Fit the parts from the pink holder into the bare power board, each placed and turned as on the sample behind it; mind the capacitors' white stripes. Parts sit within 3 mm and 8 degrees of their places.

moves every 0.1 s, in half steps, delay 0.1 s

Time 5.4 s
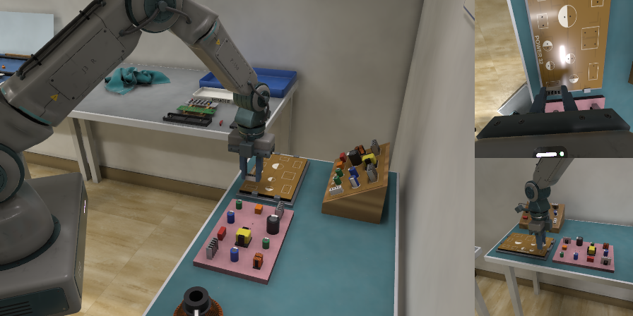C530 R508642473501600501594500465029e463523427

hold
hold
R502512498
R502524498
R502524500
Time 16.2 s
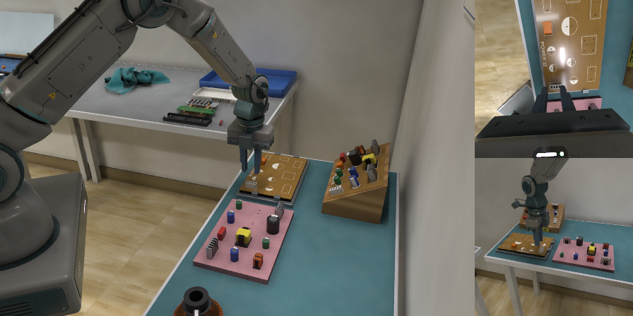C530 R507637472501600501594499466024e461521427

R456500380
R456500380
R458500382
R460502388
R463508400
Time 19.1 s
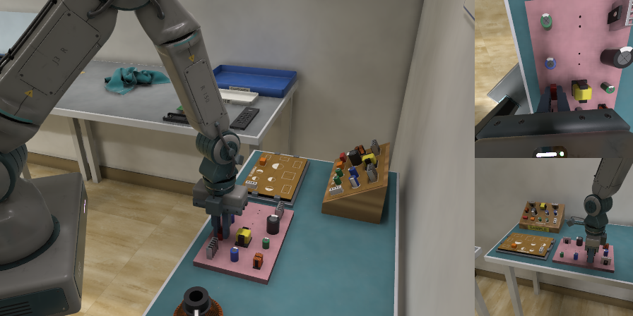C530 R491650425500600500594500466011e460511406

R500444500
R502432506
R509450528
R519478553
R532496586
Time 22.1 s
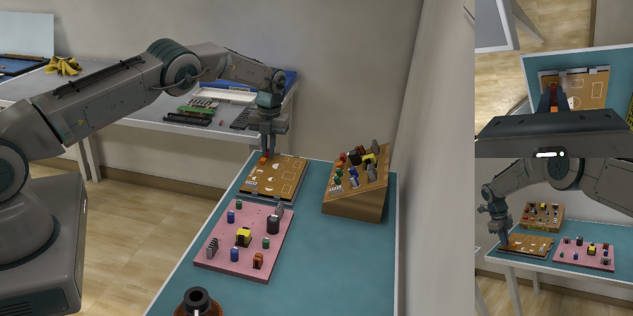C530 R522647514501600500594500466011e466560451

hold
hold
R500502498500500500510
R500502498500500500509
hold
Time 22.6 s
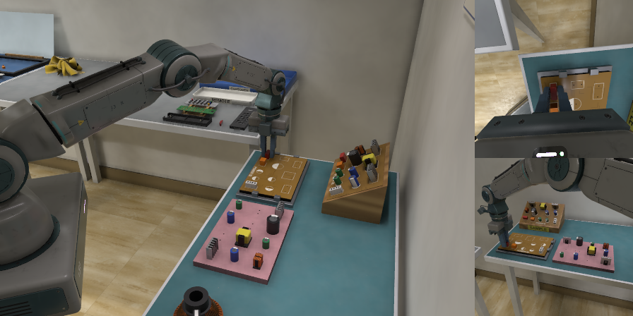C530 R522647514501600501594500466021e466561451

R500500500
R500492500
R500480500
R500464494500502500500
R499450484500508500500
R498454458500520500500
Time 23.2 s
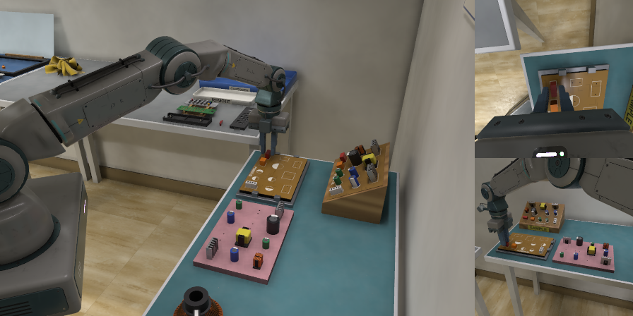C530 R522644513501600500594500466020e466558450

R492474424500534500500
R491492394500548502508
R490496378500556500500
R489498372500558500500
R487500372500558502500
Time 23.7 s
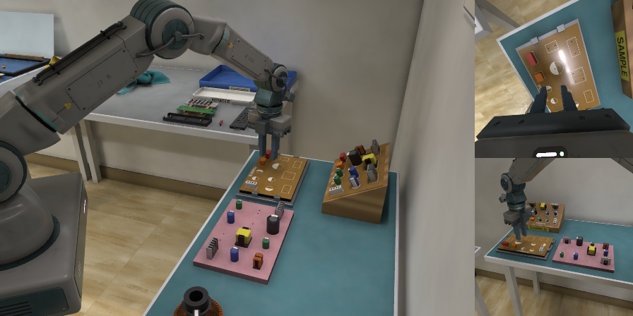C530 R521637491501600500576500435028e465535438

R487500372500558502500
R487500372500560500500
R487500372500560500500
R489500372498558502500
R489500372498558502500
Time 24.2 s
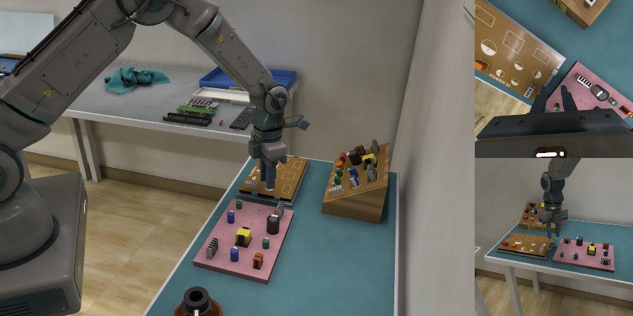C530 R518637456501600501529501404028e461519424

R490500374500558500500
R490502380500556500500
R490508390500550500500
R492512418500538500500
R496510452498522500500
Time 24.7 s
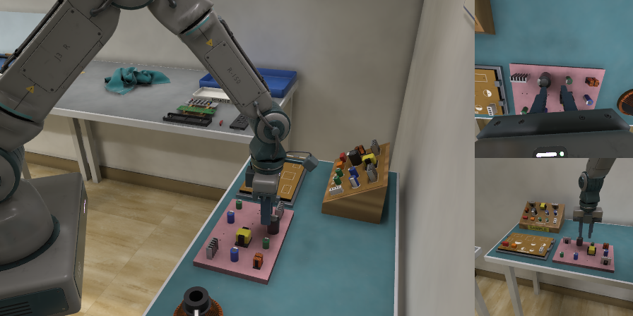C530 R516638423501600501476501403028e460512411

R499506480498510500500
R500504494
hold
hold
hold
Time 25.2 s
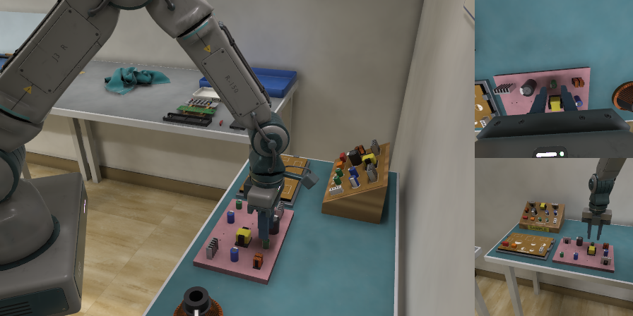C530 R515640416501600500466501406028e461512409

R500516500
R500532500
R500538500
R500536500
R500526500
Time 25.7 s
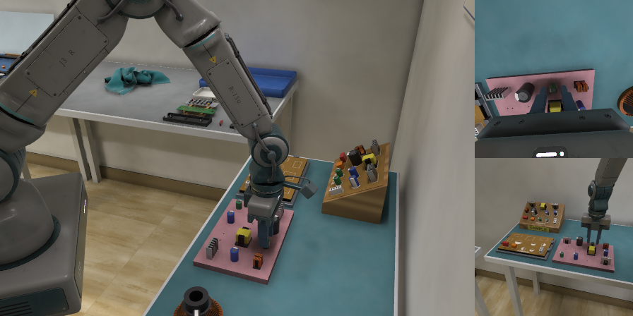C530 R515647416501600500466500406028e464515410

R500514502
R500504502
R500502500
R500500500500500502472
hold
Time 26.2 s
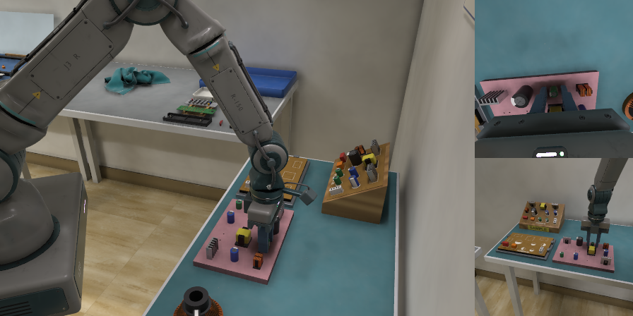C530 R515650417501600500466500406026e466518410

R500500500
hold
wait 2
R500484500
R500466500
R500444502
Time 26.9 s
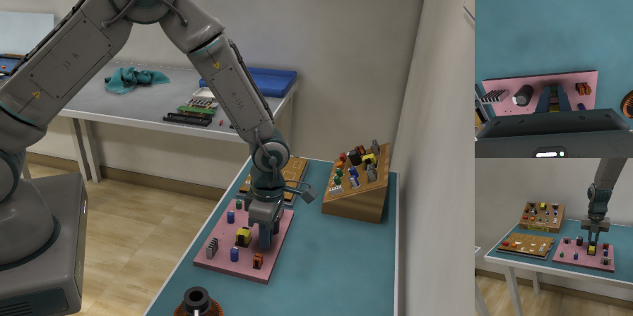C530 R515647417500600500466500406014e465517410

R500432508500494500500
R498450532500478500500
R497478562500458500500
R497496596500436500500
R496500620500418500500
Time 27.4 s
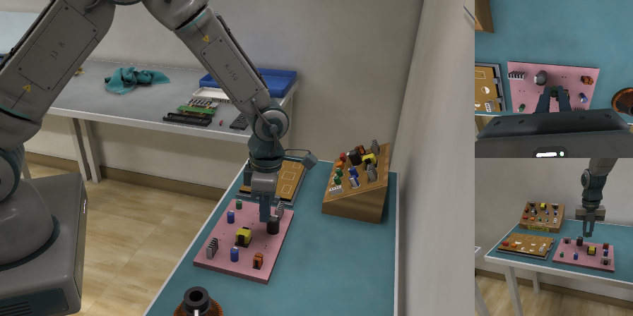C530 R515636426501600500489500401014e458511411

R495500632500412500500
R495500636500410500500
R495500636500410500500
R495502634502410500500
R494510624502416500500
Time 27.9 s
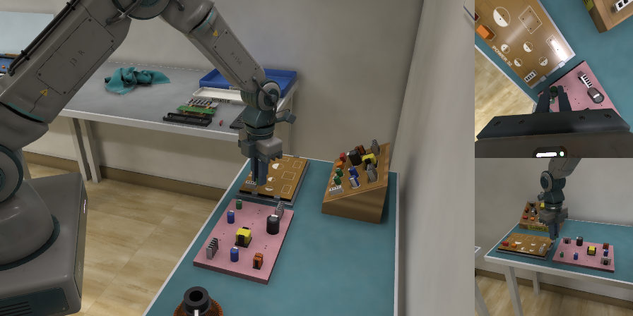C530 R513636463500600500567500426014e460517422

R496518608500428500500
R498518574500452500500
R498514540502474498500
R499506514
R500502502500498500500
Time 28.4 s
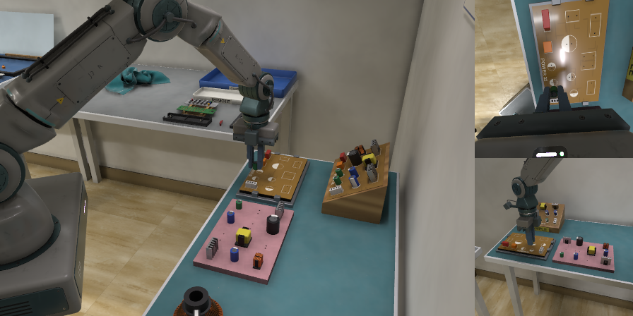C530 R512639484501600501594499466014e464528432

hold
R500500498
hold
hold
R500510500
R500522500
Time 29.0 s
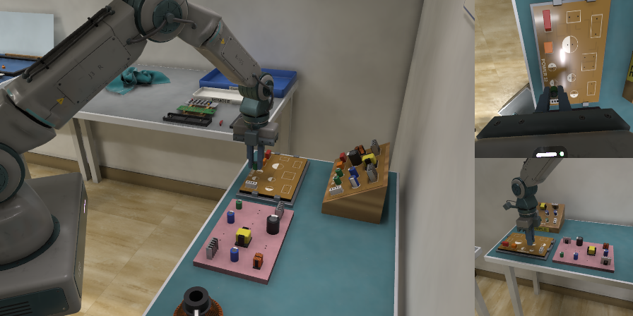C530 R512640484501600500594500466014e464528432

R500528500
R500526500
R500520500
R500516500
R500510500
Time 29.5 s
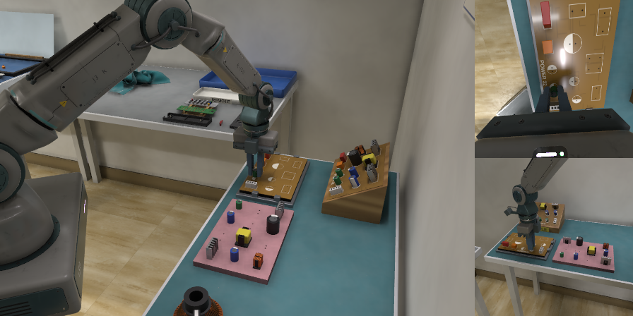C530 R512646484500600500594500466014e466532433

R500508500
hold
hold
R500502498500500500510
hold
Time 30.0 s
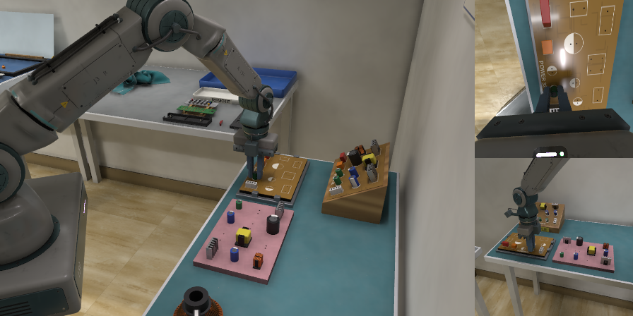C530 R512647484501600500594500466014e466532434

hold
R500500500
R500498500
R500484500
R498468498
R493454484
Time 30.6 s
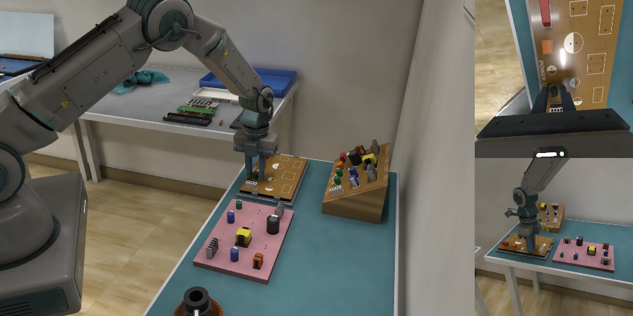C530 R512647484501600500594500466024e466532433

R488450465500500500504
R474466429
R463488400
R458504388
R461510396
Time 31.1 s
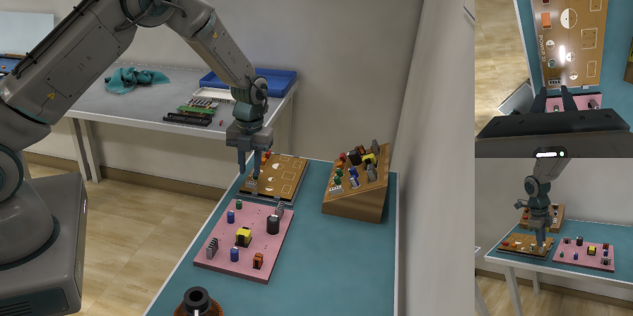C530 R506638470501600500594499466028e461519424

R472510427
R486508461
R493506484
hold
hold
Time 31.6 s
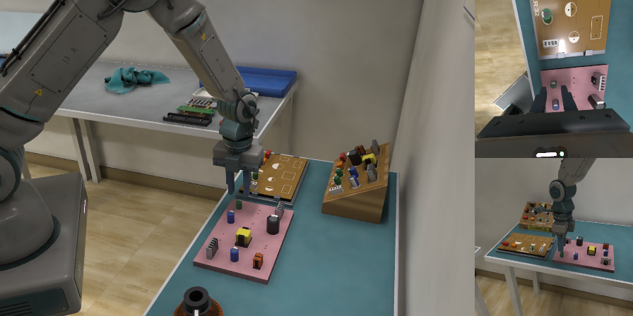C530 R500640453501600500594499466028e459513415

hold
R502516502
R502534502
R500540500
R500536500
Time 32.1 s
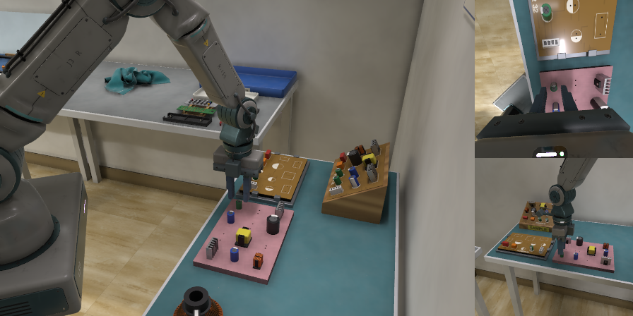C530 R500645453501600500594499466028e461515417

R500524498
R500514500
hold
R500502500
R500500500500500500472
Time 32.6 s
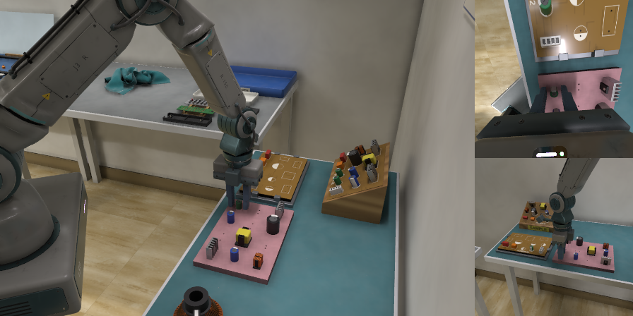C530 R500649453501600500594499466028e463518419

hold
hold
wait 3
R500488500
R500472500
R500448500
